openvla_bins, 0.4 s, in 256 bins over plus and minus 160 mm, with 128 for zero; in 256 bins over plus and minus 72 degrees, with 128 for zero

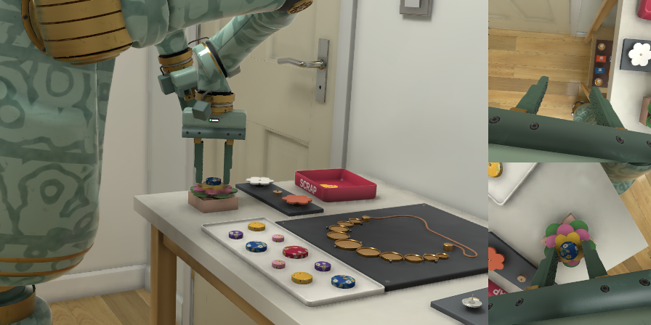R -56 25 1342, -4 97 22, -100 -4 0, 38. L -104 -85 1550, 24 89 38, 33 30 -90, 65. Base. Camera 386, 4 -97 -23

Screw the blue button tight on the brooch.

128 128 128 127 148 133 46 128 128 128 128 128 128 150 128 128 128
